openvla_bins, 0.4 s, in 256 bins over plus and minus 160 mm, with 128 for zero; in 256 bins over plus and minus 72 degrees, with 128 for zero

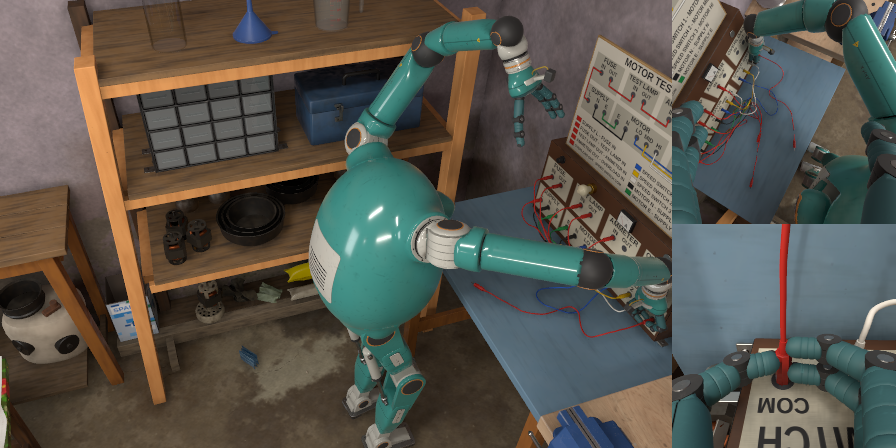R 876 280 1645, 21 69 70, -37 -60 71, 4, tips 0 -12 130, 12 9 131, -12 10 131. L 484 -234 1387, 42 85 32, -73 52 -43, 126, tips 0 75 145, 12 -74 147, -12 -74 147. Base. Camera 1350, 0 -75 -66

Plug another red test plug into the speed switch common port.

119 121 119 128 127 127 41 128 111 136 128 144 133 128 145 133 128 128 128 128 128 128 255 128 128 128 128 128 128 128 128 128 128 128 128
